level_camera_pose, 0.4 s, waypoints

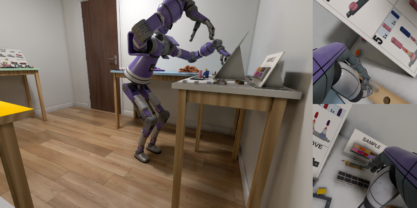R 242 -147 862, 0 100 0, 78 0 -62, 96, tips 15 -12 123, 21 106 124, 4 106 125, -13 107 122. L 600 -14 1333, 2 100 0, -55 1 83, 1, tips 14 -36 124, 19 -59 125, 7 -44 66, -10 -41 58. Base. Camera 929, 1 26 97, 100 -2 0
R560463466500600500578500438096t500500500i500500500m500500500r500500500 L650496583502600500445501583001t500500500i500500500m500500500r500500500 B500500500

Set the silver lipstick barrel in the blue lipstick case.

L626496583500600500454500589000t506480492i500520492m500500498r499499499
